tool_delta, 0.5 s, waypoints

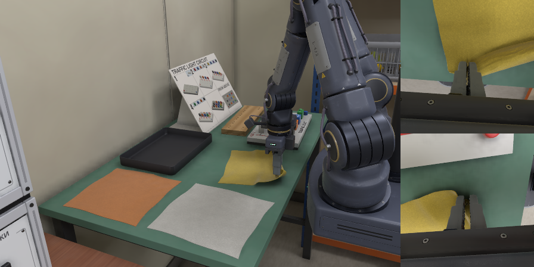R 249 519 1153, 0 100 0, 90 0 -45, 7. L 210 509 968, 0 100 0, 44 0 90, 3. Base. Camera 550, -2 37 93, 100 4 0

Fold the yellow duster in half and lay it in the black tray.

R500522491500500500498 L491500489500500500502 B500500500
